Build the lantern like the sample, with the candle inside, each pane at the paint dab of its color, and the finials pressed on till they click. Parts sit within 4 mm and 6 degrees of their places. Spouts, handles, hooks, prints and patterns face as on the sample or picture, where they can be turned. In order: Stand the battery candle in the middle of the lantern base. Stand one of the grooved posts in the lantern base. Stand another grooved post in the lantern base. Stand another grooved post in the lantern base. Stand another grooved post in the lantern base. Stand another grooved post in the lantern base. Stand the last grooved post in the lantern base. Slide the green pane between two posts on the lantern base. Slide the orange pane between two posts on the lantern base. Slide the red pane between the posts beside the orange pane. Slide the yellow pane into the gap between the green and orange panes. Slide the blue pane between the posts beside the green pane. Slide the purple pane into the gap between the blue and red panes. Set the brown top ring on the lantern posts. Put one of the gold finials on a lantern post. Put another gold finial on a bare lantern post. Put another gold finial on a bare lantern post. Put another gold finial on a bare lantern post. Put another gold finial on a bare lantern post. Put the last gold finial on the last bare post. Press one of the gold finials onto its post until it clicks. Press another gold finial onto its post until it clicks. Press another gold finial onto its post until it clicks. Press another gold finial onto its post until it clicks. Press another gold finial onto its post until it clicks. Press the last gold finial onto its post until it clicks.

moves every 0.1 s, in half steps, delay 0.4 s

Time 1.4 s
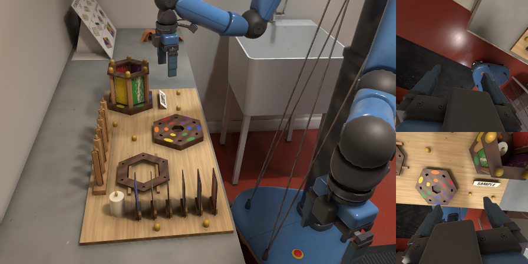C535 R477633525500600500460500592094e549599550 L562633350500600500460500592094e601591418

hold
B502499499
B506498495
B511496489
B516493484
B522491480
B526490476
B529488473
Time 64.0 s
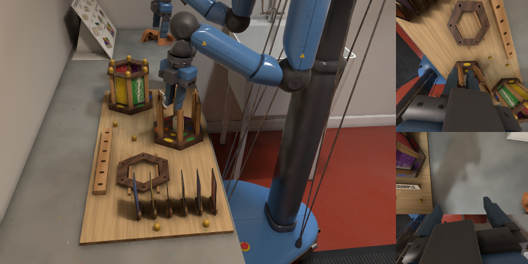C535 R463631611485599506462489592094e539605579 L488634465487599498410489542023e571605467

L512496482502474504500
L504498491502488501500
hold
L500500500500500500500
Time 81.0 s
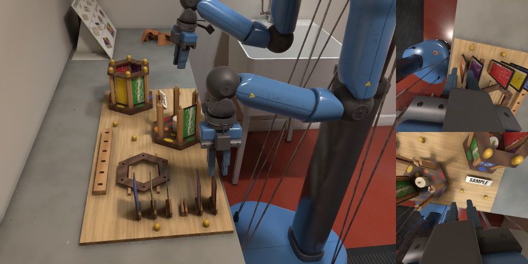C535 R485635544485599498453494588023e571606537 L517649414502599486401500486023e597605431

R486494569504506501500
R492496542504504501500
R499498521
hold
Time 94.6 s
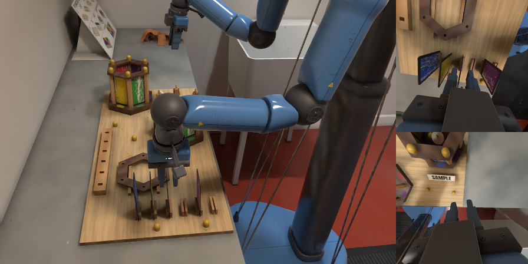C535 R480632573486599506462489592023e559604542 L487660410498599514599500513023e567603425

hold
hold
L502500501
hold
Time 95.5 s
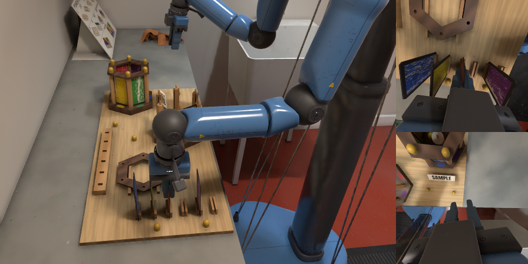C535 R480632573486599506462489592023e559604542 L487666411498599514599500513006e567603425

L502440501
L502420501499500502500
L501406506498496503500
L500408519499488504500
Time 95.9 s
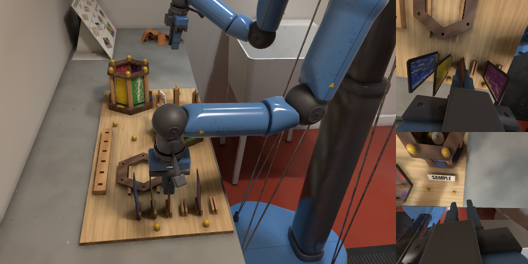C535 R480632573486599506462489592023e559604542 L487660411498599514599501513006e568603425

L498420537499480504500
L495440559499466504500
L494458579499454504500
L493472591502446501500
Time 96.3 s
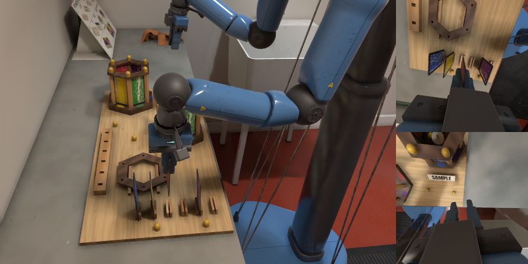C535 R480632573486599506462489592023e559604542 L486641412494599512598503518006e567603425

L493482595506444499500
L493486595506442499500
L494488594506442499500
L494486597506442499500
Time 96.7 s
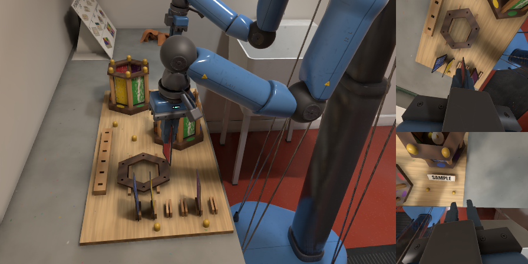C535 R480632573486599506462489592023e559604542 L485630428488599509587506548006e567604429

L494486597506442499500
L495486595506442499500
L493486595506442499500
L493486595507442500500
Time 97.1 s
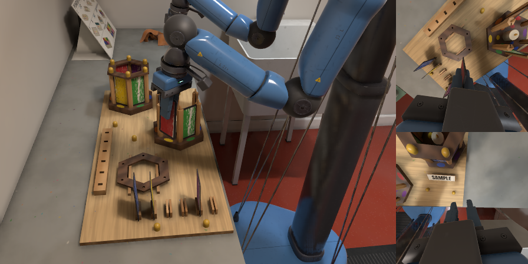C535 R480632573486599506462489592023e559604542 L483627449486599506559503581006e565603434

L495486595506442502500
L495486595506442502500
L494486594504442501500
L494486594504442501500
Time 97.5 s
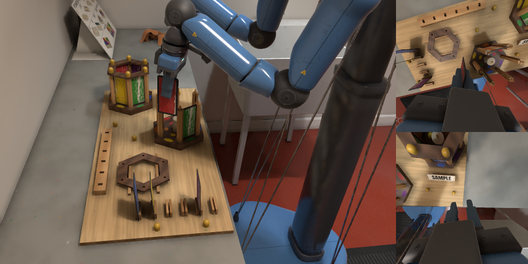C535 R480632573486599506462489592023e559604542 L481624470484599503518500598006e559601441

L497486593504444501500
L495490588503446499500
L497496577499452497500
L500514555499464497500
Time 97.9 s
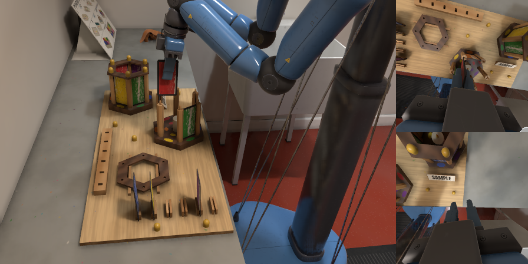C535 R480632573486599506462489592023e559604542 L480621491483599499475497597006e553596452

L501532534499478497500
L502538516499490497500
L503534502498496496500
L504524498
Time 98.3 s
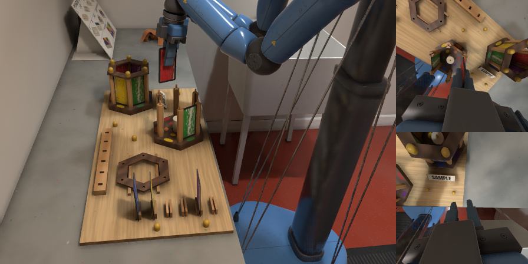C535 R480632573486599506462489592023e559604542 L479621508486599493443498582006e547589464

L503514499
L503508499
L503506499
hold
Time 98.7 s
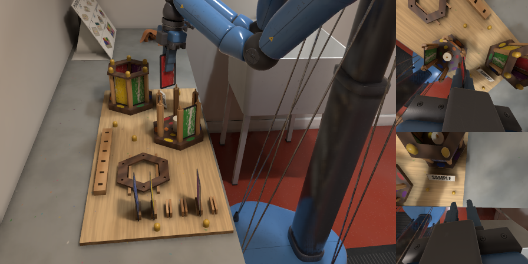C535 R480632573486599506462489592023e559604542 L479628510489599491438500579006e546589465

hold
hold
L503504499
L502508501
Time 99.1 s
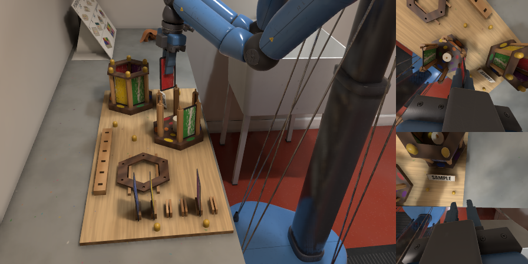C535 R480632573486599506462489592023e559604542 L478629510489599491438500579006e546589465

L503512502
L504512501
L503508499
hold
L503500499
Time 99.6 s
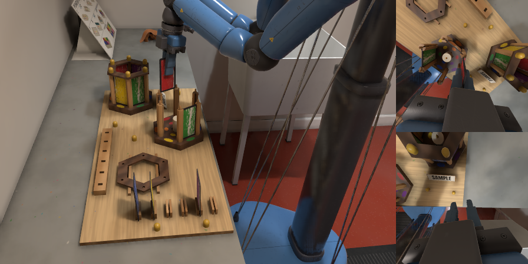C535 R480632573486599506462489592023e559604542 L478630510489599491438500579006e546589465

hold
L503502499
L503514499
L503532499
L503552499
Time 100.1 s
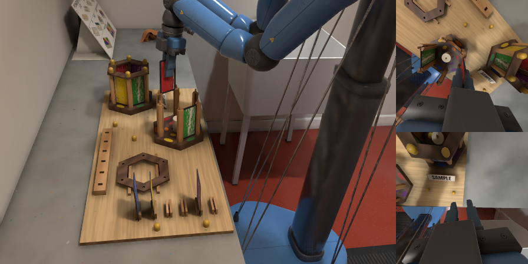C535 R480632573486599506462489592023e559604542 L478631510489599491438500579006e547589464

L503566499
L504574498
L503574499
L503568499
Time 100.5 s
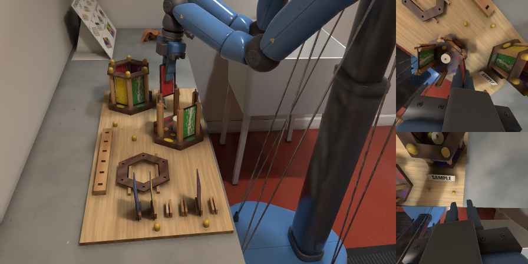C535 R480632573486599506462489592023e559604542 L478638510489599491438501579006e547590464

L503558499
L503540499
L503524499
L503512499
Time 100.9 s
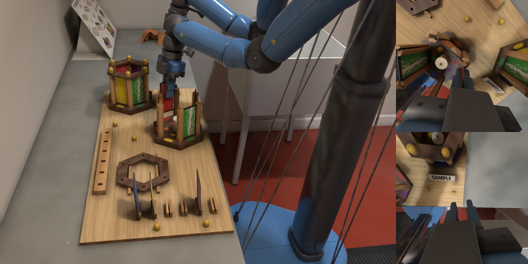C535 R480632573486599506462489592023e559604542 L478654510489599491438501579006e548590463

hold
hold
hold
L503502499500500500517
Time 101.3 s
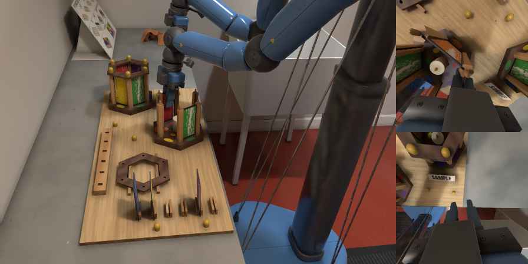C535 R480632573486599506462489592023e559604542 L478660510489599491438501579006e547589464

hold
hold
hold
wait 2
L506490499
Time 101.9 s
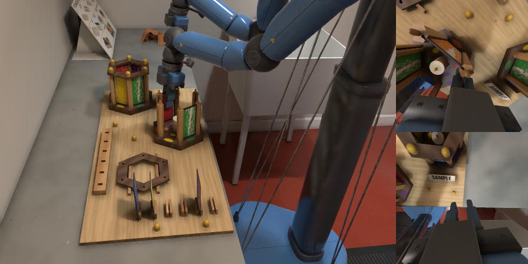C535 R480632573486599506462489592023e559605542 L478660510489599491438500579008e547589464

L506476499
L503452499
L502420501
L503406495
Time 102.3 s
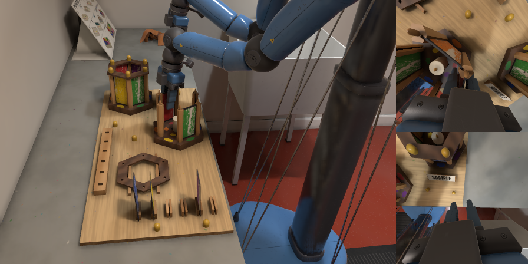C535 R480632573486599506462489592023e559605542 L478661510489599491438500579023e547590464

L503412485500496500500
L501432465500490500500
L502458442500482500500
L501486417501476498500
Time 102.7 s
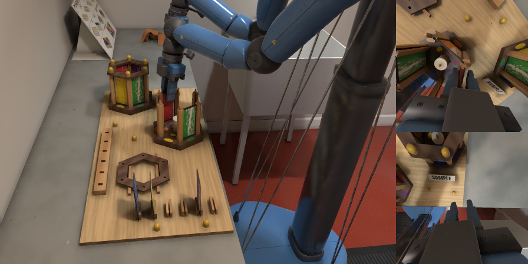C535 R480632573486599506462489592023e559604542 L478647510489599491438500579023e548591463

L502508398501470498500
L502518387500466500500
L503520382500466500500
L502520384498466499500
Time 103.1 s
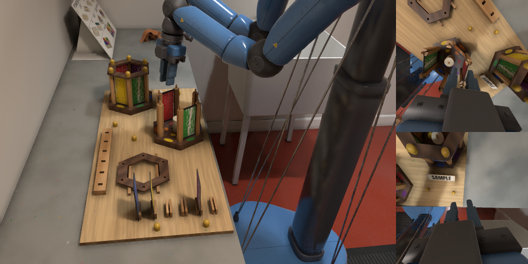C535 R480632573486599506462489592023e559604542 L478634500490599491431499572023e549593457

L502520384498466499500
L502520384500466500500
L502520384500466500500
L500520386498466499500
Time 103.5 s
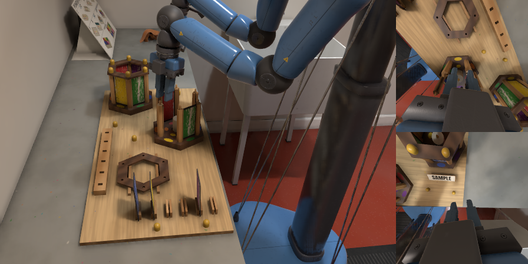C535 R480632573486599506462489592023e559604542 L478638475493599490415499553023e554599445

L500520386497466501500
L502520384497466501500
L502520384497466501500
L503518390497468501500
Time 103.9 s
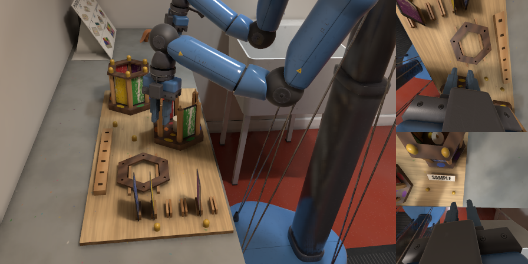C535 R480632573486599506462489592023e559604542 L477642450496599489404500529023e558601436

L500516397497470501500
L500514416497476501500
L502510446497484501500
L502504471499490502500
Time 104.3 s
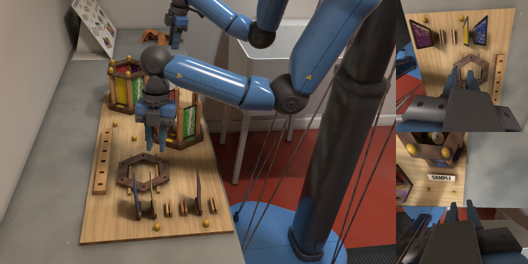C535 R480632573486599506462489592023e559604542 L477647424500599487400500503023e559601430

hold
L503500499
hold
hold
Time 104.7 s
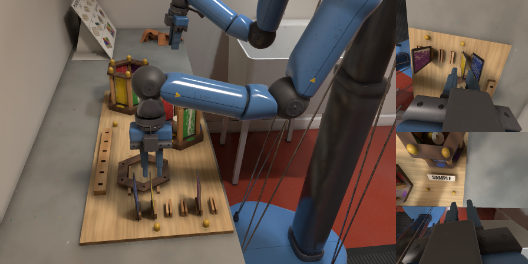C535 R480632573486599506462489592023e559604542 L477649408502599486401500487023e557601426

L502516501
L503534499
L504554501
L504568501
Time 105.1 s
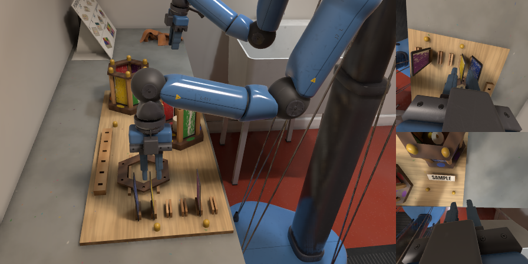C535 R480632573486599506462489592023e559604542 L477649408501599486401499486023e557601426

L502560501
L502540501500500500477
L502520501
L503508499
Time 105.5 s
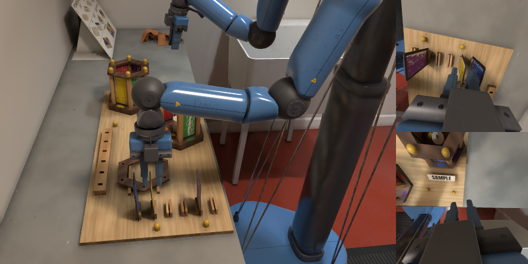C535 R480632573486599506462489592023e559604542 L477658408502599486401500486023e558601426

L503502499
hold
hold
hold
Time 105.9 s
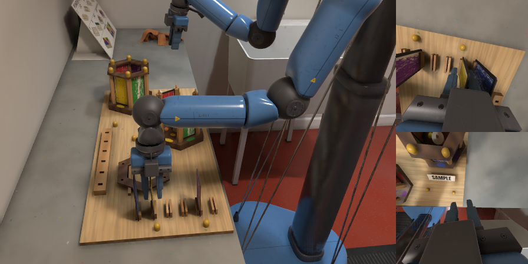C535 R480632573486599506462489592023e559604542 L477666408502599486401500486023e557601426

hold
hold
L503486499
L503470499
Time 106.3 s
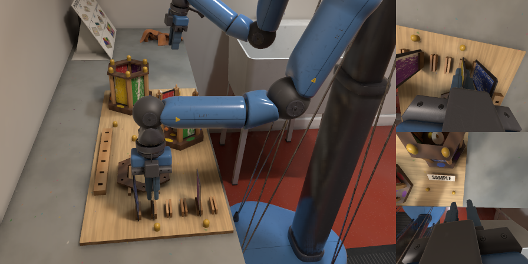C535 R480632573486599506462489592023e559604542 L477666408502599486401500486006e557601426

L502456501
L502446504500502500500
L503434514500510500500
L504430527501520498500
L505436547504536498500
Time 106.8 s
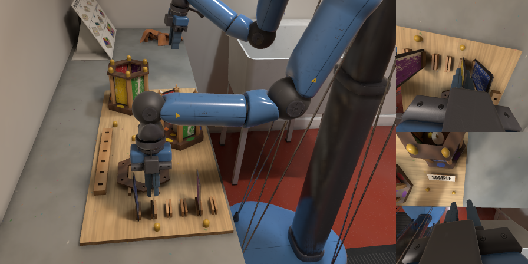C535 R480632573486599506462489592023e559604542 L477660408502599486401500486006e558601426

L507448566505550496500
L507462576505560496500
L507472581507564497500
L509476582506564499500
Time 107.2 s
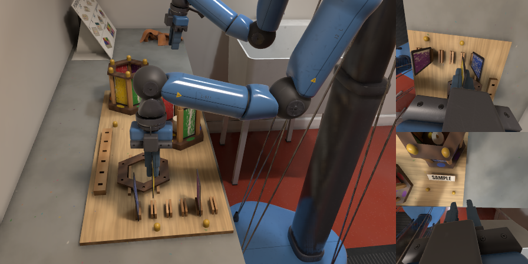C535 R480632573486599506462489592023e559604542 L477646414500599488400500502006e558601428

L507476581504562501500
L506476583504564501500
L508476584503564502500
L509476582503564502500
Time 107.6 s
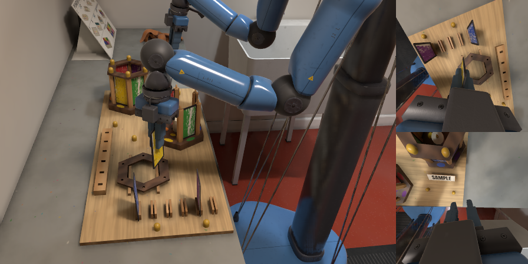C535 R480632573486599506462489592023e559604542 L478638431497600492412502548006e559602432

L507476581502564504500
L506474583501564506500
L506474583501564506500
L506474583501564506500
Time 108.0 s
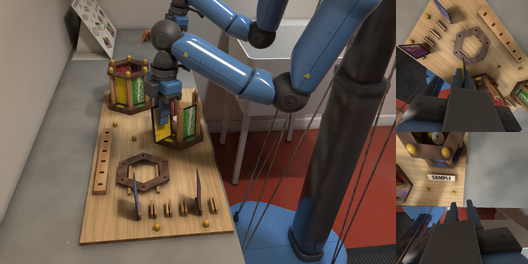C535 R480632573486599506462489592023e559604542 L480633449493600496446499584006e560601436

L507476581500562507500
L507478576498560506500
L506480571498554506500
L506492554498542503500
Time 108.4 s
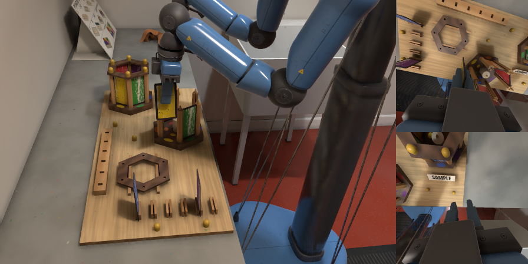C535 R480632573486599506462489592023e559604542 L481627468488599501492498600006e558601441

L506508535497528501500
L505518518498514499500
L505524503499504497500
L504522498
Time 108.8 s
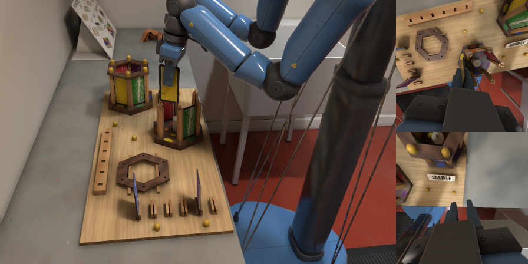C535 R480632573486599506462489592023e559604542 L482623483486599505532500595006e557599446

L501516498
L503510499
hold
L502502501
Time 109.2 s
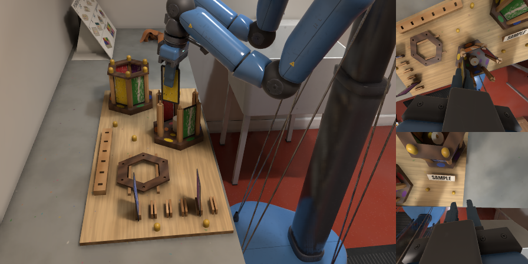C535 R480632573486599506462489592023e559604542 L482628485487599505538500593006e557599446

hold
hold
L503500499
hold
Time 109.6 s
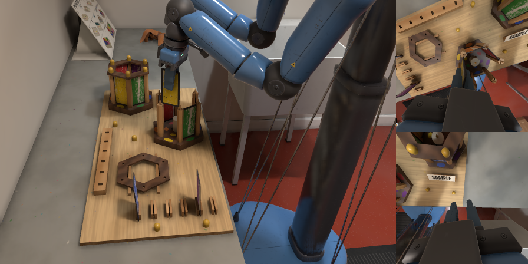C535 R480632573486599506462489592023e559604542 L482629485487599505538500593006e557599446

L503504499
L503508499
L502512501
L503512502
L504508501
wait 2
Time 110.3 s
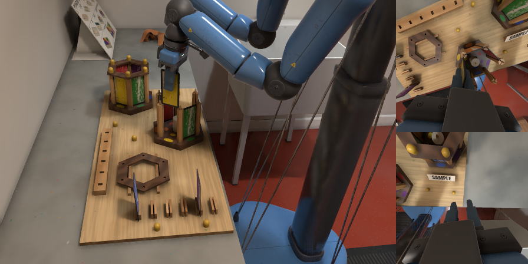C535 R480632573486599506462489592023e559604542 L482630485487599505538500593006e558600446

hold
L503516499
L503534499
L503552499
L502566501
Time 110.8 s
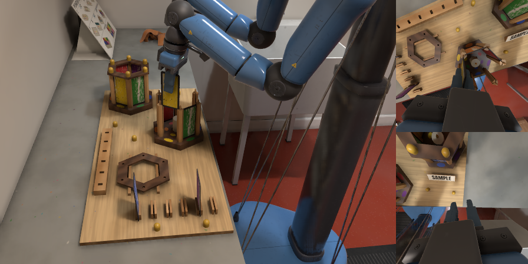C535 R480632573486599506462489592023e559604542 L482631485487599505538500593006e558600446

L502574501
L503574499
L504568501
L504560501
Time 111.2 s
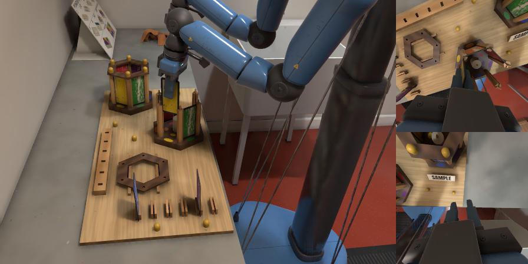C535 R480632573486599506462489592023e559604542 L482640485488599505538500593006e560601444

L503542499
L503524499
L503510499
L502502501
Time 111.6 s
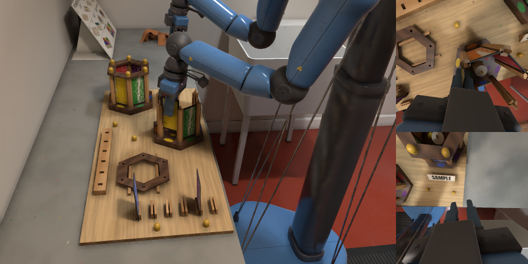C535 R480632573486599506462489592023e559604542 L482656485488599505538500593006e562601443

hold
hold
hold
hold
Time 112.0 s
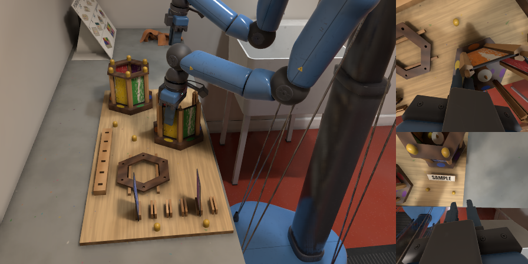C535 R480632573486599506462489592023e559604542 L482661485487599505538500593006e562601443

L503500499500500500517
hold
hold
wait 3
L502492501
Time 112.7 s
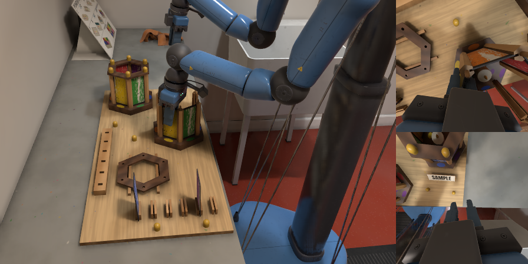C535 R480632573486599506462489592023e559604542 L482661485487599505538500593023e562601443

L502480501
L502458501
L503432499
L504424498
L502438494500502500500
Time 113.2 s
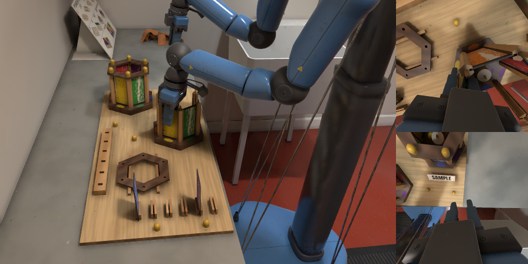C535 R480632573486599506462489592023e559604542 L482658485487599505538500593023e562601443

L499462480500508500500
L496484459500516500500
L490500434501526498500
L485508414501534498500
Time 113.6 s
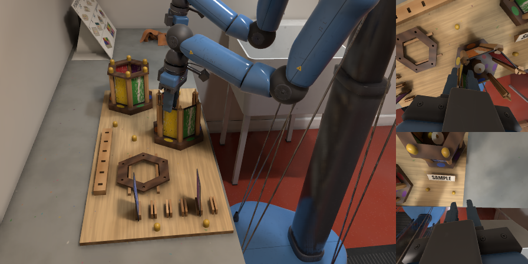C535 R480632573486599506462489592023e559604542 L482644484487599505538500592023e561601444

L485510402502538501500
L486512398502540501500
L483512398502540501500
L481510397502540501500
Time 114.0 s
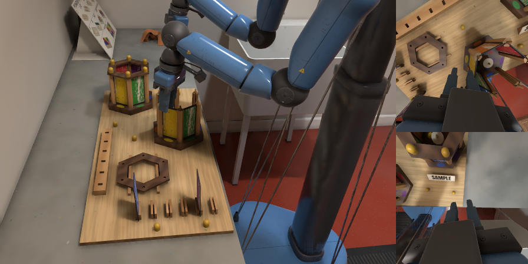C535 R480632573486599506462489592023e559604542 L479642471489599508555499584023e561602439

L483510398503542502500
L483510398503542502500
L483510398502540504500
L481510397502540504500
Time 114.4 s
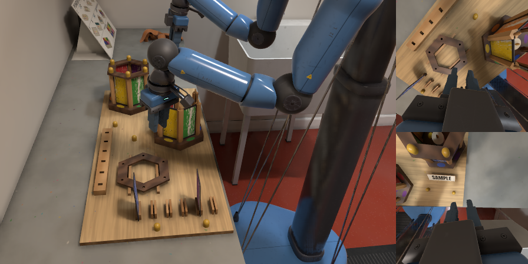C535 R480632573485599506462489592023e559604542 L475645448492599514577498563023e560602433

L483510401502540504500
L485508409504536505500
L489506429502528504500
L495504453499518504500
